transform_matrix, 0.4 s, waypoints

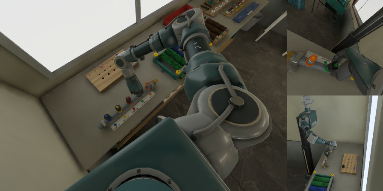R 384 -187 107, 0 1 -100, -100 4 0, 23, tips 15 27 124, 25 65 125, 6 65 125, -10 40 58, -21 40 53. Base. Head -34 66. Camera 104 -39 752, 33 -23 -91, -57 -82 0
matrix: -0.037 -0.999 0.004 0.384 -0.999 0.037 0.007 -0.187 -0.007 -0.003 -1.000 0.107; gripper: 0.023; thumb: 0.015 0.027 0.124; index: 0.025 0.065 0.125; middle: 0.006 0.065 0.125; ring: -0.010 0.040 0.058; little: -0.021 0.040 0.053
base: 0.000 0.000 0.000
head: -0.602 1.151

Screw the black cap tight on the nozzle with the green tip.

matrix: -0.784 -0.620 0.006 0.384 -0.620 0.784 0.007 -0.186 -0.010 0.002 -1.000 0.107; gripper: 0.009; thumb: 0.017 0.050 0.116; index: 0.022 0.050 0.121; middle: 0.006 0.052 0.120; ring: -0.010 0.041 0.057; little: -0.021 0.041 0.051
